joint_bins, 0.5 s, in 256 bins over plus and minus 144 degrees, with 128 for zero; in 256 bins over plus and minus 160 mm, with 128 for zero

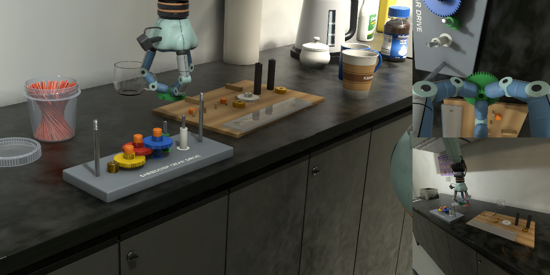R joints -33 33 97 -7 42 52, 422 289 101, 1 0 -100, 97 -23 1, 12, tips 0 -14 132, 12 7 132, -13 7 132. Torso joints 274. Base. Camera -505 1048 447, 69 -64 -34, -67 -74 3

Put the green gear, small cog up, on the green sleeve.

120 127 130 126 128 128 0 128 128 128 128 128 128 128 128 128 128 128 128 128
